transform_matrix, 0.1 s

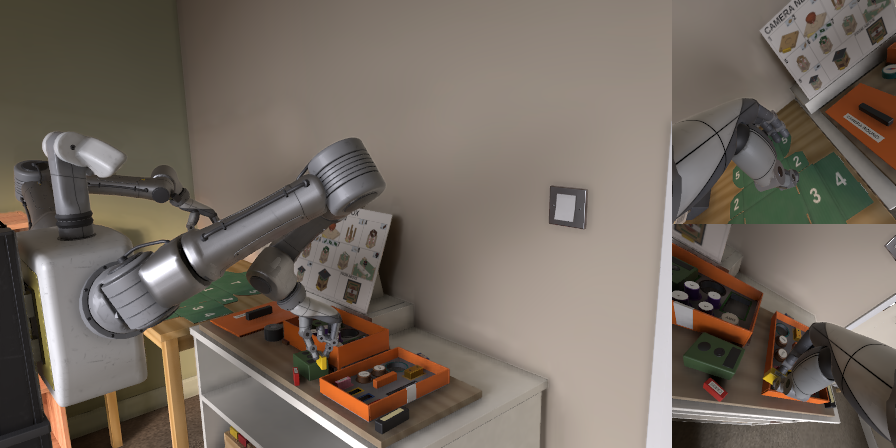R 480 -181 116, 0 1 -100, 95 -31 0, 0, tips 17 39 134, 17 61 135, 7 48 70, -11 45 61. L 549 522 236, 0 0 -100, -100 7 0, 54, tips 13 -16 134, 25 -86 135, 6 -86 135, -11 -87 131. Base. Camera -212 -1167 665, 59 78 -21, 79 -61 -4
right matrix: 0.310 0.951 -0.002 0.480 0.951 -0.310 0.006 -0.181 0.005 -0.003 -1.000 0.116; gripper: 0.000; thumb: 0.017 0.039 0.134; index: 0.017 0.061 0.135; middle: 0.007 0.048 0.070; ring: -0.011 0.045 0.061
left matrix: -0.066 -0.998 -0.001 0.549 -0.998 0.066 0.001 0.522 -0.001 0.001 -1.000 0.236; gripper: 0.054; thumb: 0.013 -0.016 0.134; index: 0.025 -0.086 0.135; middle: 0.006 -0.086 0.135; ring: -0.011 -0.087 0.131
base: 0.000 0.000 0.000

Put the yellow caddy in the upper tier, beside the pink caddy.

right matrix: 0.560 0.829 0.001 0.486 0.829 -0.560 -0.003 -0.195 -0.002 0.002 -1.000 0.117; thumb: 0.018 0.052 0.130; index: 0.020 0.048 0.130; middle: 0.007 0.049 0.068; ring: -0.012 0.046 0.061
left thumb: 0.013 -0.015 0.133
